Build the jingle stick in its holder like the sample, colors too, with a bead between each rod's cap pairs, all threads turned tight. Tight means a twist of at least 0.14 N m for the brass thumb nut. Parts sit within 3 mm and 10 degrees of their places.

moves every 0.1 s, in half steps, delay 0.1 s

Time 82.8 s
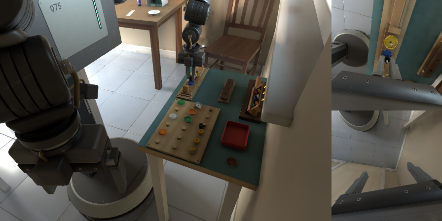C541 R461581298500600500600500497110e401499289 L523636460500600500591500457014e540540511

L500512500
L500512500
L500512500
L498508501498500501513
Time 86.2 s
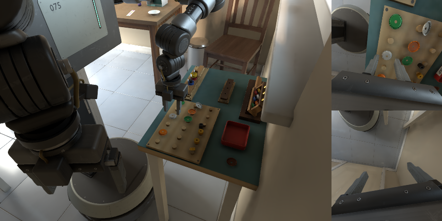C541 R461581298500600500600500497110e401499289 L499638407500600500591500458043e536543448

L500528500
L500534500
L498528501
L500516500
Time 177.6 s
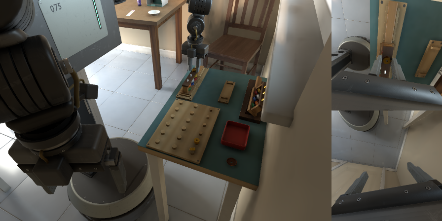C541 R461581298500600500600500497110e401499289 L528631471500600500594500467027e535534524

L500500500500368500500
L499498498498368501500
L498500501498370501500e498500501
L500500500501370502500
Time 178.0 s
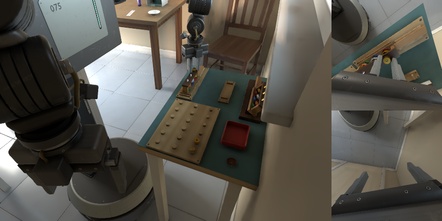C541 R461581298500600500600500497110e401499289 L528631471500600499586500552027e534534525

L500500500501378502485
L500500500500416500500
L498500501500462500500
hold
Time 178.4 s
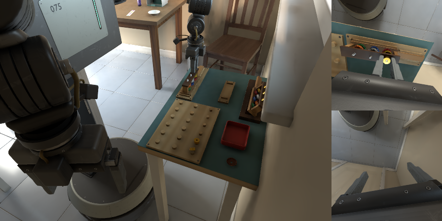C541 R461581298500600500600500497110e401499289 L528631471500600500543500590019e535535524

hold
L500500500500500500492
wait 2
L500500500500550500500
L500500500500598500500e501494502
L500500500500628500500
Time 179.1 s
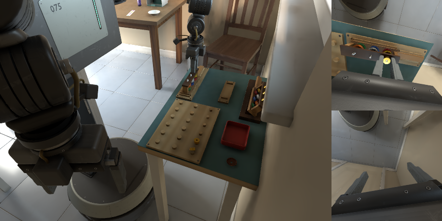C541 R461581298500600500600500497110e401499289 L528631471500600500559500581019e535535524

L500500500500630500500
L500500500500630500500e500500500
L500500500500630500500
L500500500500630500500e501492502
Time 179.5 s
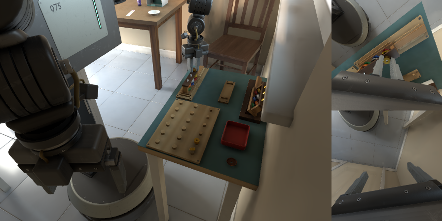C541 R461581298500600500600500497110e401499289 L528631471500600500600500507019e535534524

L498500501500632500500
L498500501500632500500
L498500501500630500500
L500500500500630500500e501496502
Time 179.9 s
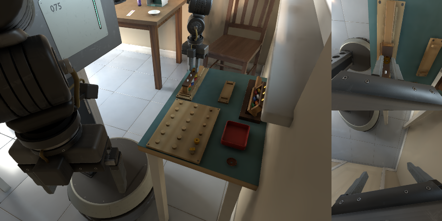C541 R461581298500600500600500497110e401499289 L528631471500600500569500428019e535534524

L500500500500632500500
L500500500500632500500
L500500500500632500500e500498504
L500500500500632500500
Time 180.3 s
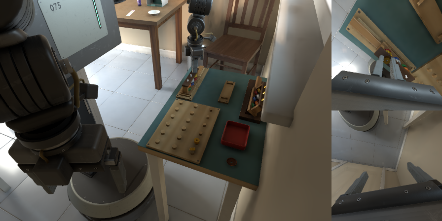C541 R461581298500600500600500497110e401499289 L528631471500600500489500401019e535534524

L500500500500632500500
L498500501500630500500e501494502
L498500501500632500500
L498500501500632500500
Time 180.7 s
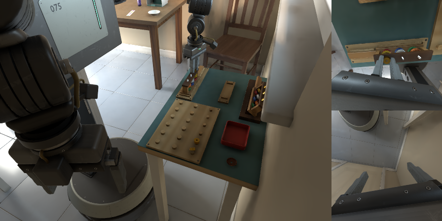C541 R461581298500600500600500497110e401499289 L528631471500600500417500444019e535533523

L500500500500632500500
L500500500500632500500e500494504
L500500500500632500500
L500500500500632500500
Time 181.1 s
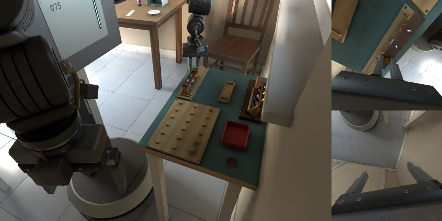C541 R461581298500600500600500497110e401499289 L528631471500600500404500528019e535533524

L500500500500632500500
L500500500500632500500e500496500
L500500500500624500510
L500500500500580500508
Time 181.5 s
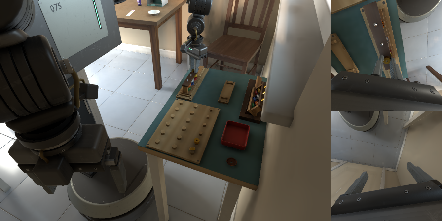C541 R461581298500600500600500497110e401499289 L528631471500600500460500592019e535533524

L500500500500524500500
L500500500500456500500
L500498500500406500500e500498500
L500498500500376500500
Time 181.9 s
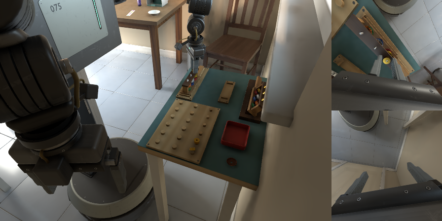C541 R461581298500600500600500497110e401499289 L528631471500600500465500594027e535533524

L500500500500370500500
L498500501500370500500e500500500
L498500501500370500500
L500500500500370500500
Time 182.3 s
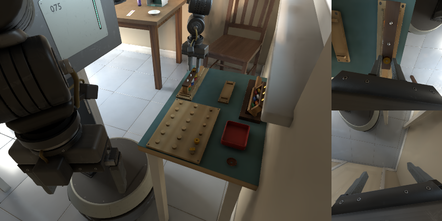C541 R461581298500600500600500497110e401499289 L528631471500600500406500534027e535533524

L500500500500368500500e500500500
L500500500500368500500
L500500500500368500500
L500500500500368500500e500502504
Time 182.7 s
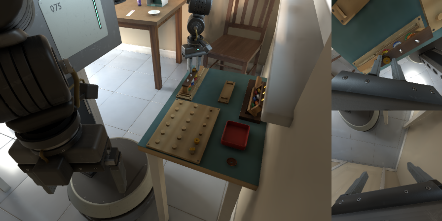C541 R461581298500600500600500497110e401499289 L528631471500600500413500450027e535534524

L500500500500368500500
L500498500500370500500e500496500
L498500501500370500500
L500500500500368500500
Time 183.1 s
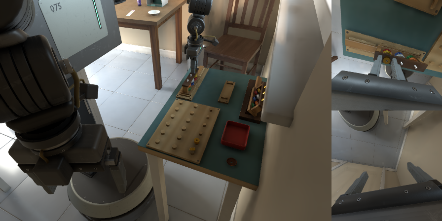C541 R461581298500600500600500497110e401499289 L528631471500600500483500402027e535534524

L498500501500370500500e500500500
L500498500500370500500
L500498500500370500500
L500500500500370500500e501496502
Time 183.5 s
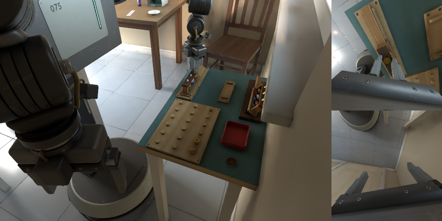C541 R461581298500600500600500497110e401499289 L528631471500600500564500423027e535534524

L500500500500370500500
L502500499500368500500
L500500500501368502500
L500500500500368500500e501498502
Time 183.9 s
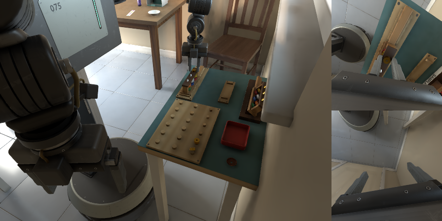C541 R461581298500600500600500497110e401499289 L528631471500600500600500499027e535534524

L500500500500370500500
L500500500500370500500
L500498500498378501485e497502503
L500498500498416501500
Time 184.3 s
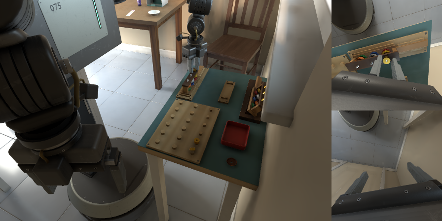C541 R461581298500600500600500497110e401499289 L528631471500600500565500576027e535535524

L498500501
L497500499500492500500
hold
L500500500500500500492
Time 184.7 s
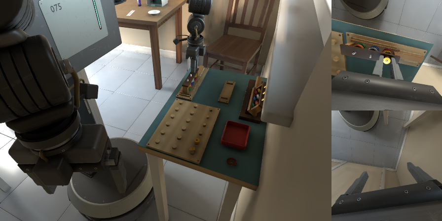C541 R461581298500600500600500497110e401499289 L528631471500600500543500590019e535534525

L500500500
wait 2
L500500500500546500500
L500500500500592500500e501494497
L500500500500620500500
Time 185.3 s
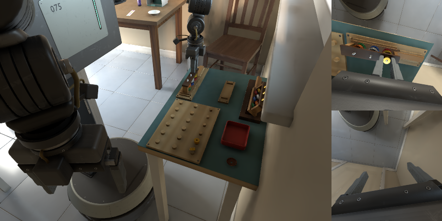C541 R461581298500600500600500497110e401499289 L528631471500600500558500582019e535534525

L500500500500622500500
L498500501500622500500
L498500501500624500500
L498500501500624500500e500498496
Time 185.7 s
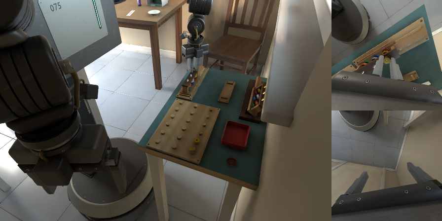C541 R461581298500600500600500497110e401499289 L528631471500600500597500525019e535534524

L500500500500622500500
L500500500499622498500
L500500500499622498500e500496500
L500500500499624498500
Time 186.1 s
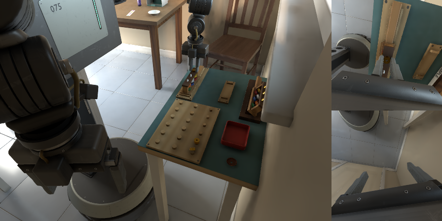C541 R461581298500600500600500497110e401499289 L528631471500600500584500446019e535534524

L500500500500622500500
L500500500500622500500
L500500500500622500500e500496500
L500500500500624500500
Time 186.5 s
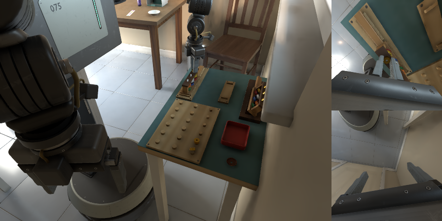C541 R461581298500600500600500497110e401499289 L528631471500600500508500400019e535534524

L500500500500624500500
L500500500498624501500e499496503
L498500501498618501500
L498500501498600501500
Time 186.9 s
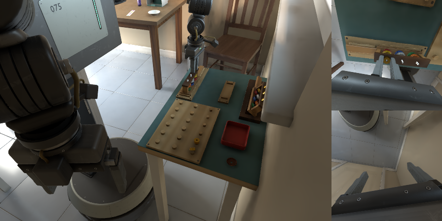C541 R461581298500600500600500497110e401499289 L528631471500600500433500426019e535533523

L498500501500578500500
L500500500500564500500
L500500500500560500500
L500500500500560500500
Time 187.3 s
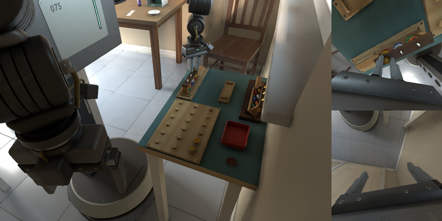C541 R461581298500600500600500497110e401499289 L528631471500600500405500470019e535534524

L500500500500560500500e500498500
L500500500500560500500
L500500500500560500500
L500500500500560500500
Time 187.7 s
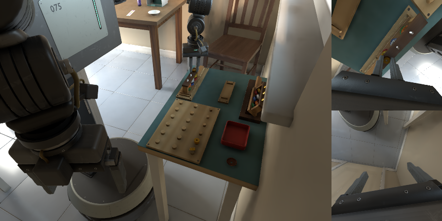C541 R461581298500600500600500497110e401499289 L528631471500600500400500509019e535534524

L500500500500560500500e501494502
L498500501500560500500
L498500501500558500500
L498500501500546500500
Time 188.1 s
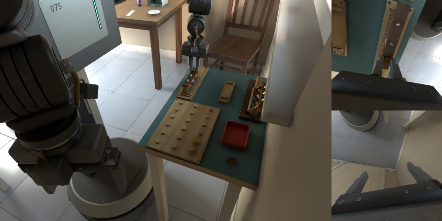C541 R461581298500600500600500497110e401499289 L528631471500600500410500543019e535533524

L500500500500532500500
L500500500500524500500
L500500500500520500504
L500500500500520500500
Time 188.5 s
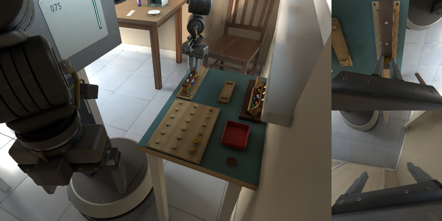C541 R461581298500600500600500497110e401499289 L528631471500600500423500564018e535533524

L500500500500520500500
L498500501500520500500
L500500500500494500500
hold
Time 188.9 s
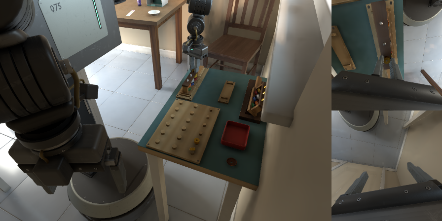C541 R461581298500600500600500497110e401499289 L528631471500600500432500574018e535534524

L500500500
hold
hold
L500500500500514500500
L500500500500524500500
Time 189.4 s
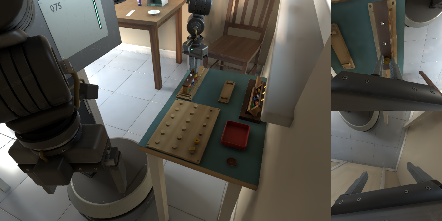C541 R461581298500600500600500497110e401499289 L528631471500600500429500570018e535534524

L500500500500522500500
hold
hold
hold
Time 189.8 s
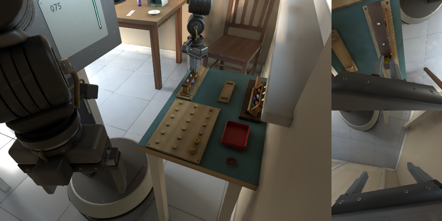C541 R461581298500600500600500497110e401499289 L528631471500600500436500577018e535534524

L498500501500502500512
hold
hold
hold
hold
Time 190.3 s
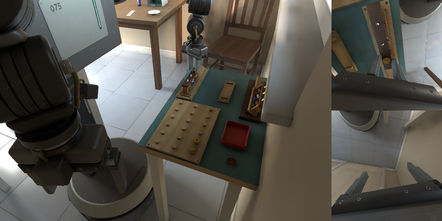C541 R461581298500600500600500497110e401499289 L528631471500600500437500578030e535534524

hold
L500484496
L500472487500498500500
L498466471500486500500
L497470452500470500500
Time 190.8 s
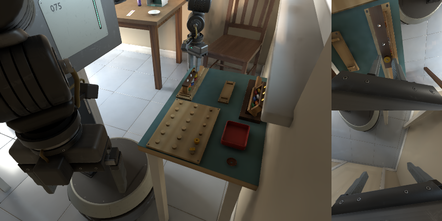C541 R461581298500600500600500497110e401499289 L528627468500600500435500576030e535531522

L495478442500446500500e520476435
L496488439500424500500e520480428
L495496436500414500500
L495502429498412501500
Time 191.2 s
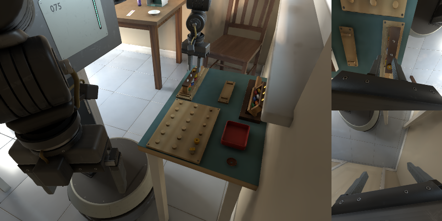C541 R461581298500600500600500497110e401499289 L527624457500600500408500540030e539528509

L492504422498412501500
L492506417500410500500
L493508413500408500500e512502408
L493508413500410500500
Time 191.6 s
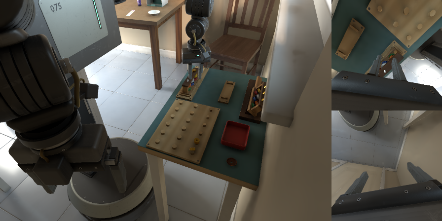C541 R461581298500600500600500497110e401499289 L526625443500600500401500490030e542528497

L494508415500410500500
L494506415500410500500
L494508415500408500500
L493508413497408499500
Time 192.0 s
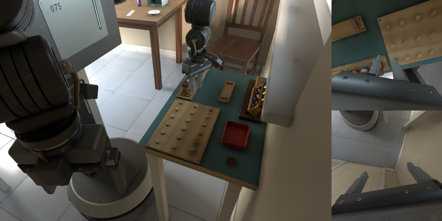C541 R461581298500600500600500497110e401499289 L524627425500600501429500429030e542531475

L492508416499410498500e489516421
L492506416499410498500e485510420
L494506415500410500500
L494508415498410501500
